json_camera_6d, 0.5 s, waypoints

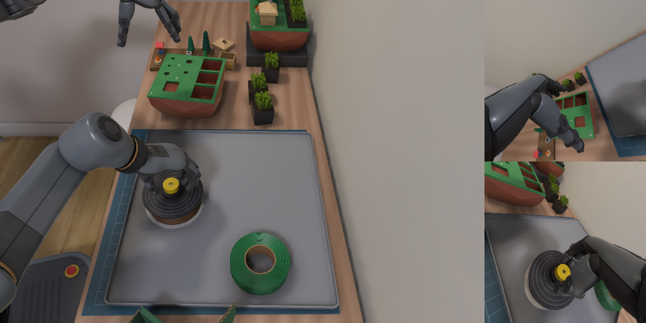R -152 44 733, -3 66 75, 84 -39 38, 43, tips 17 17 124, 26 77 125, 6 77 124, -15 76 121. L -206 -273 781, -2 65 76, -96 20 -19, 96, tips 17 13 122, 29 -106 123, 6 -107 125, -18 -107 121. Camera 670, 2 -65 -76
{"right": {"position": [-0.152, 0.044, 0.733], "rotation": [-0.541, -0.640, 0.546, 0.841, -0.390, 0.376], "gripper": 0.043, "thumb": [0.017, 0.017, 0.124], "index": [0.026, 0.077, 0.125], "middle": [0.006, 0.077, 0.124], "ring": [-0.015, 0.076, 0.121]}, "left": {"position": [-0.206, -0.273, 0.781], "rotation": [0.276, 0.733, -0.622, -0.961, 0.199, -0.192], "gripper": 0.096, "thumb": [0.017, 0.013, 0.122], "index": [0.029, -0.106, 0.123], "middle": [0.006, -0.107, 0.125], "ring": [-0.018, -0.107, 0.121]}}

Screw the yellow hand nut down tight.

{"right": {"position": [-0.148, 0.044, 0.733], "rotation": [-0.999, -0.003, -0.036, -0.022, -0.756, 0.654], "gripper": 0.043, "thumb": [0.017, 0.017, 0.124], "index": [0.026, 0.076, 0.125], "middle": [0.006, 0.077, 0.124], "ring": [-0.015, 0.076, 0.120]}, "left": {"position": [-0.206, -0.273, 0.781], "rotation": [0.277, 0.733, -0.621, -0.961, 0.200, -0.192], "gripper": 0.096, "thumb": [0.017, 0.013, 0.122], "index": [0.029, -0.106, 0.123], "middle": [0.006, -0.107, 0.125], "ring": [-0.018, -0.107, 0.121]}}
